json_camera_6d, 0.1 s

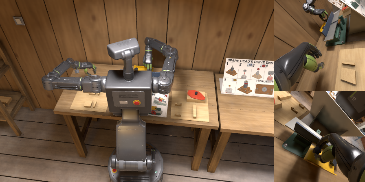R 108 -192 2054, 3 68 73, -14 73 -67, 25, tips 15 26 124, 24 67 125, 6 65 125, -10 42 56, -22 42 51. L -367 -145 2015, 27 58 77, -85 51 -9, 24, tips 15 -27 124, 21 -66 126, 5 -66 125, -13 -67 121, -27 -68 110. Base. Camera 1501, -3 -70 -72
{"right": {"position": [0.108, -0.192, 2.054], "rotation": [0.990, 0.077, -0.118, -0.137, 0.726, -0.674], "gripper": 0.025, "thumb": [0.015, 0.026, 0.124], "index": [0.024, 0.067, 0.125], "middle": [0.006, 0.065, 0.125], "ring": [-0.010, 0.042, 0.056], "little": [-0.022, 0.042, 0.051]}, "left": {"position": [-0.367, -0.145, 2.015], "rotation": [0.449, 0.630, -0.634, -0.853, 0.513, -0.094], "gripper": 0.024, "thumb": [0.015, -0.027, 0.124], "index": [0.021, -0.066, 0.126], "middle": [0.005, -0.066, 0.125], "ring": [-0.013, -0.067, 0.121], "little": [-0.027, -0.068, 0.110]}, "base": [0.000, 0.000, 0.000]}

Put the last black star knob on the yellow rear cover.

{"right": {"position": [0.109, -0.190, 2.058], "rotation": [0.990, 0.085, -0.109, -0.137, 0.727, -0.672], "gripper": 0.010, "thumb": [0.017, 0.044, 0.120], "index": [0.022, 0.057, 0.123], "middle": [0.005, 0.056, 0.121], "ring": [-0.011, 0.042, 0.056], "little": [-0.021, 0.042, 0.051]}, "left": {"position": [-0.367, -0.145, 2.015], "rotation": [0.449, 0.630, -0.633, -0.853, 0.513, -0.094], "gripper": 0.024, "thumb": [0.015, -0.027, 0.124], "index": [0.021, -0.066, 0.126], "middle": [0.004, -0.066, 0.125], "ring": [-0.013, -0.066, 0.121], "little": [-0.027, -0.069, 0.110]}, "base": [0.000, 0.000, 0.000]}
